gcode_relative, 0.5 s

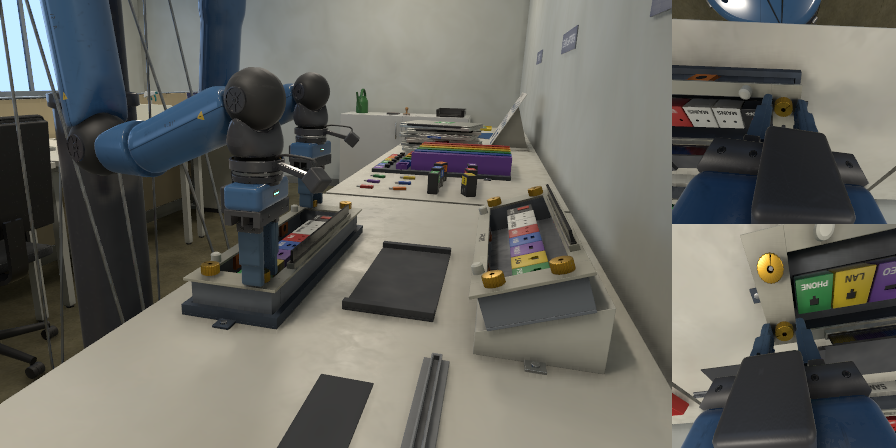R 422 -274 870, 0 0 -100, -9 100 0, 34. L 311 138 870, 0 0 -100, 6 100 0, 34. Base. Camera 751 -838 1118, -35 90 -27, 93 37 2

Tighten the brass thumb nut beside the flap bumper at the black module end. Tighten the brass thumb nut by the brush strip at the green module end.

T1 G91 G1 X0.2 Y0.1 Z-0.3 A0.0 B0.0 C61.9 S33.5
T2 G91 G1 X0.1 Y-0.4 Z0.4 A0.0 B0.0 C61.8 S33.6
